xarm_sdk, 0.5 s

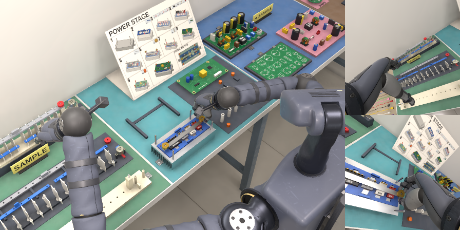R 534 -115 77, 0 0 -100, 99 -14 0, 16, tips 11 32 123, 24 63 125, 6 63 125, -10 41 57, -22 42 51. L 540 420 353, 0 0 -100, -99 -17 0, 96, tips 15 12 123, 21 -106 124, 4 -106 125, -13 -107 122, -28 -104 102. Base. Camera -208 688 1333, 49 -44 -75, -65 -76 1
right.set_servo_cartesian([534.1, -115.0, 76.8, -180.0, -0.2, 82.1])
right.set_gripper_position(138)
right.move_thumb(11.3, 32.2, 123.2)
right.move_index(23.8, 62.5, 124.7)
right.move_middle(5.7, 63.0, 124.8)
right.move_ring(-9.6, 41.3, 56.9)
right.move_little(-21.7, 41.7, 51.4)
left.set_servo_cartesian([539.6, 420.2, 353.1, -180.0, 0.1, -80.4])
left.set_gripper_position(850)
left.move_thumb(15.1, 12.0, 123.1)
left.move_index(21.1, -105.7, 124.2)
left.move_middle(4.0, -106.2, 125.3)
left.move_ring(-12.5, -106.9, 121.5)
left.move_little(-28.1, -104.4, 102.2)
base.move(0.0, 0.0, 0.0)

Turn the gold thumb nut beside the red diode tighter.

right.set_servo_cartesian([534.5, -114.7, 76.6, -179.8, 0.0, 67.6])
right.set_gripper_position(5)
right.move_thumb(22.3, 63.1, 109.2)
right.move_index(20.8, 47.5, 118.7)
right.move_middle(4.9, 46.8, 117.0)
right.move_ring(-10.6, 42.4, 55.8)
right.move_little(-21.4, 41.7, 51.1)
left.set_servo_cartesian([539.6, 420.3, 352.9, -180.0, 0.1, -80.4])
base.move(0.1, 0.0, 0.0)
